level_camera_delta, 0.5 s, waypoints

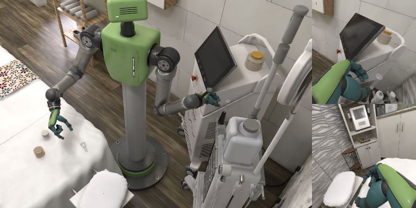R -433 1201 876, 67 64 -38, -49 -1 -87, 32, tips 15 14 124, 15 79 125, 6 43 74, -10 40 67, -22 39 60. L 374 1092 1021, 80 60 -3, -1 -3 -100, 18, tips 15 -30 124, 23 -63 125, 7 -63 125, -10 -40 66, -22 -39 59. Camera 2124, 3 74 68, 100 -4 0

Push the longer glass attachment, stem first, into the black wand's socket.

R500500500500500500501t500499500i500501500m500501500r500500500l500500500 L499466495501490522501t500500500i500500500m500500500r500500500l500500500
